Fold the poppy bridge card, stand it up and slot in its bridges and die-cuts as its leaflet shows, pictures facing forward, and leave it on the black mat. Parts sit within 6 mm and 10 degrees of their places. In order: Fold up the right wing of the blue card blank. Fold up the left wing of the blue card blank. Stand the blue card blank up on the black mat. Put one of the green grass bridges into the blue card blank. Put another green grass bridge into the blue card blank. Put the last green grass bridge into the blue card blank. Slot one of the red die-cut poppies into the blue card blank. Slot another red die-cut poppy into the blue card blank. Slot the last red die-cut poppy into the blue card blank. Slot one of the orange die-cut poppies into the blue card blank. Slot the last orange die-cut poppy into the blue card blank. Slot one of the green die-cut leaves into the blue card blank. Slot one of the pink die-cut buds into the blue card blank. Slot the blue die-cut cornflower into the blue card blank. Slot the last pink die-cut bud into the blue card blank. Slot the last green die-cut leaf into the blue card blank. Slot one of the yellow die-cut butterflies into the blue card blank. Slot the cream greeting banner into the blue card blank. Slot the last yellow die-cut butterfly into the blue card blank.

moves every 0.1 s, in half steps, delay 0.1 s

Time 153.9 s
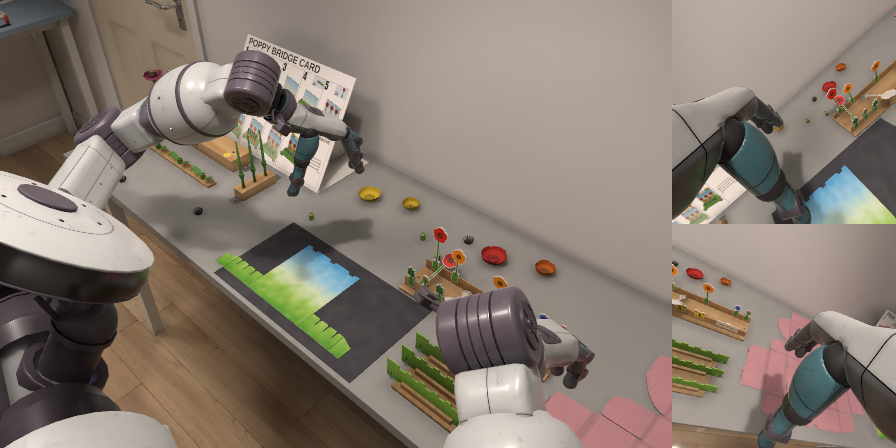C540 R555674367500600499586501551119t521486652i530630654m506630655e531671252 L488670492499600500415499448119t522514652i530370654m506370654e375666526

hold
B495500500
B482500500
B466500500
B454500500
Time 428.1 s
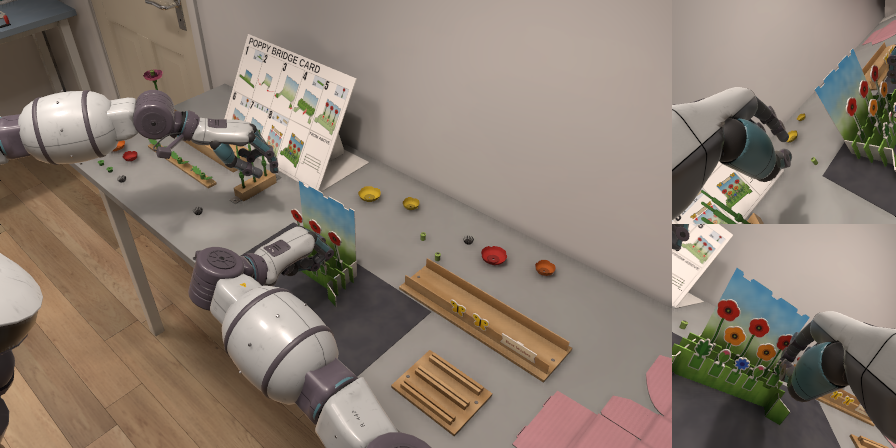C540 R483710468541586532569449551000t528575641i531589655m509555593e511691345 L448693532536593507408537484000t524440649i530404655m508446593e294655497

R498502499506510512500
R499508502
R500512503
R502514501
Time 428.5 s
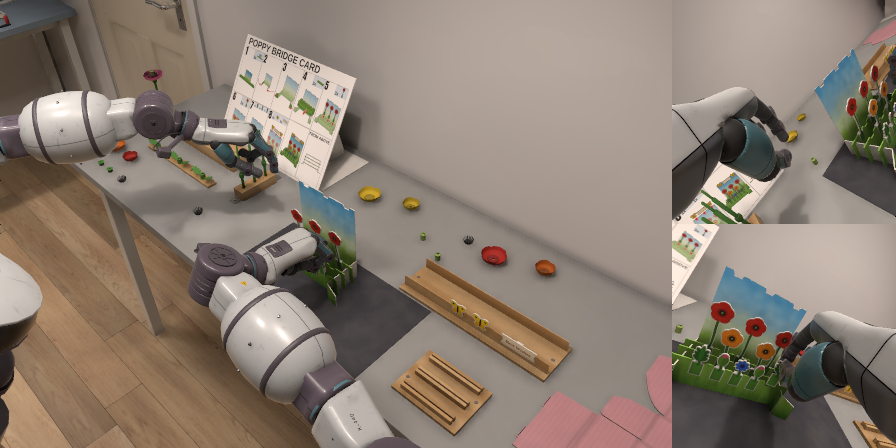C540 R482711468536587532575452546000t528575641i531589655m509555593e509695346 L447693532536593507408537484000t524440649i530404655m508446593e294655497

R505510504
R507506508e502496501
R504508505e500496500
R502514501e500504497
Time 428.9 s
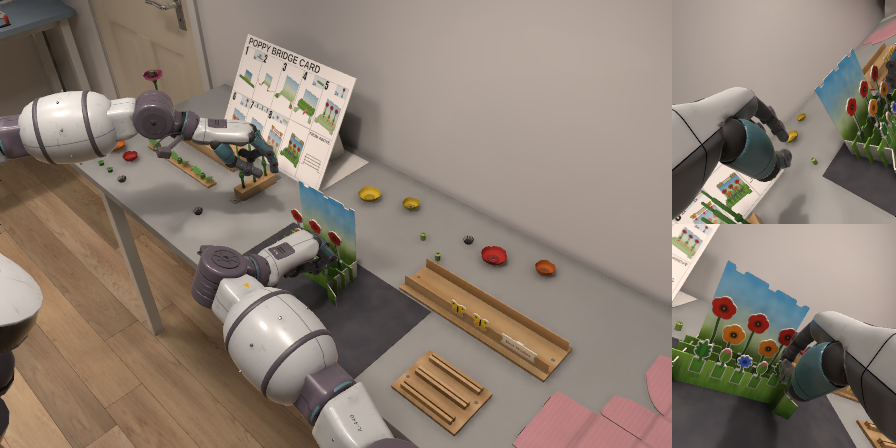C540 R483713469537587532575452546000t528575641i531589655m509555593e509696346 L448693532536593507408537484000t524440649i530404655m508446593e294655497

R500518500e498508496
R500518500
R500510500
hold
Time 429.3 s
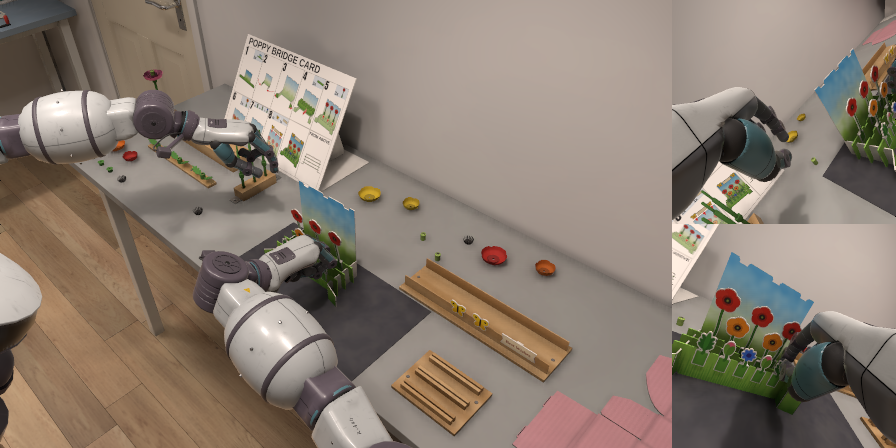C540 R483717469537587532575452546000t528575640i531589655m509555593e509697345 L448693532536593507408537484000t524440649i530404655m508446593e294654497

hold
Rt497489506i500504500
Rt496490506
Rt495490506i499504500
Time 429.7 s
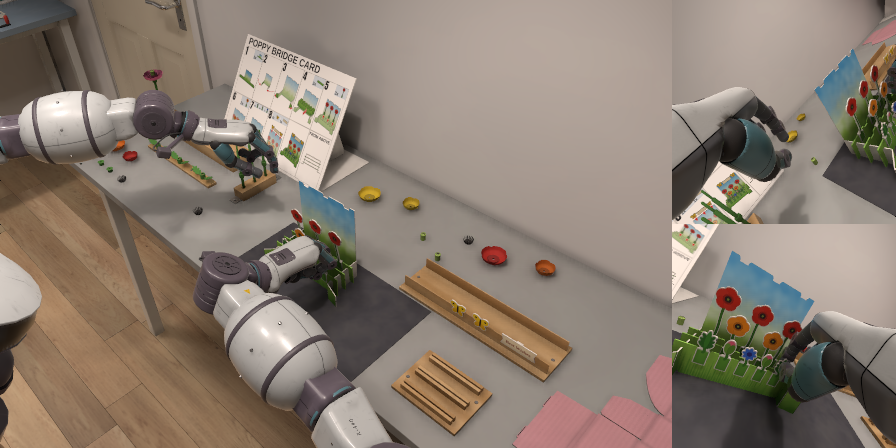C540 R483717469537587532575452546000t527570643i531591655m509555593e508697345 L448693532536593507408537484000t524440649i530404655m508446593e294654497

Rt497491505i500504500
Rt499494503
Ri500503499
hold
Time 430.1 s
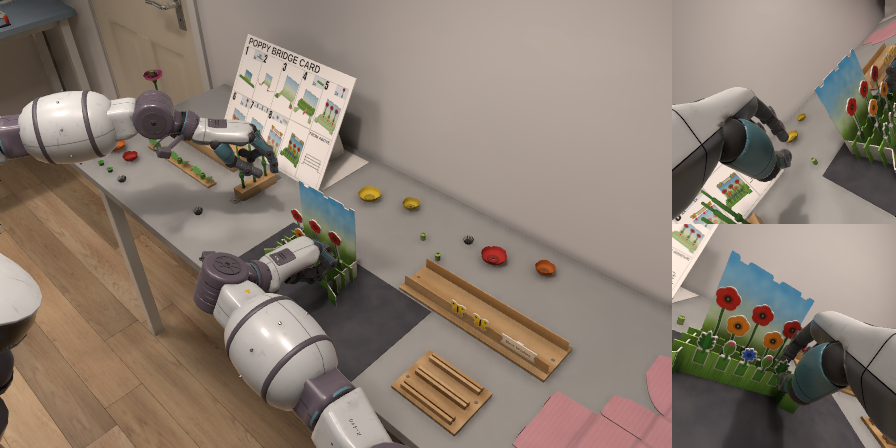C540 R483717469537587532575452546000t524560649i530596655m509555593e508697345 L448693532536593507408537484000t524440649i530404655m508446593e294654497

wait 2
R496494495
R494488491
R495478494
R499468494
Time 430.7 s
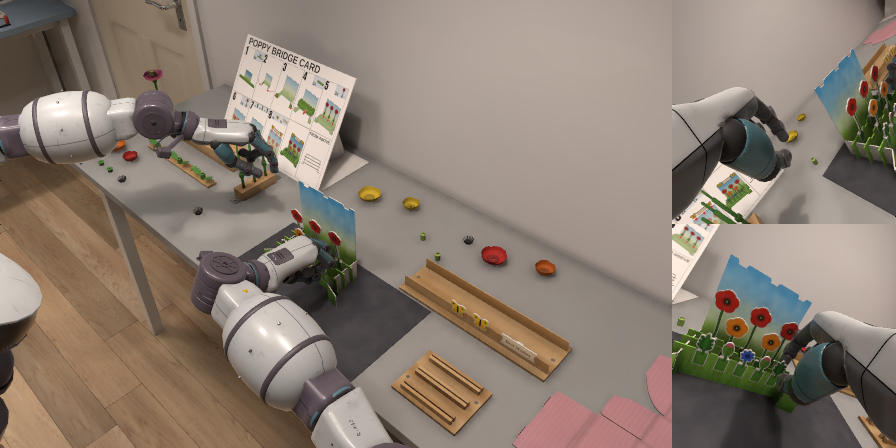C540 R482715468537587533575452546000t524560649i530596655m509555593e509697345 L448693532536593507408537484000t524440649i530404655m508446593e294654497

R499460474e514478488
R507462455e523476470
R547480455498498499500e528482443
R587502468496498499500e531488426
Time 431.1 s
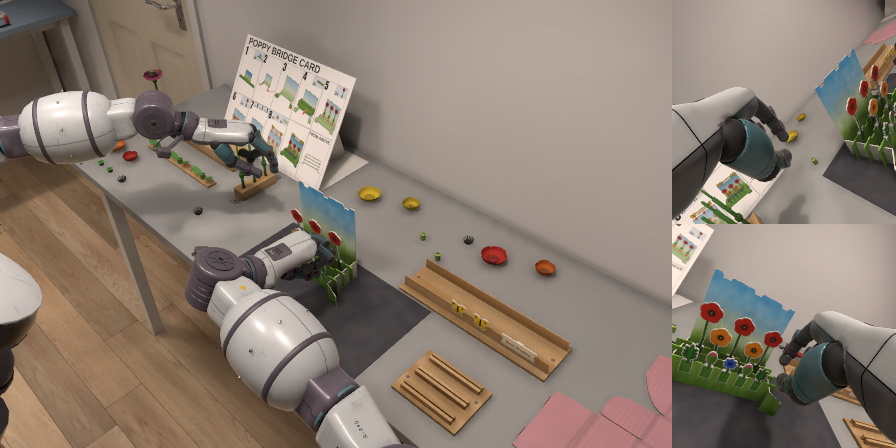C540 R483707461537587533574451546000t524560649i530596655m509555593e511693342 L447693532537593507408537484000t524440649i530404655m508446593e294654497

R608512476494498501500e529488419
R610514477496498499500e525488421
R609512475497498498500e521488423
R606514475497498500500e517490428
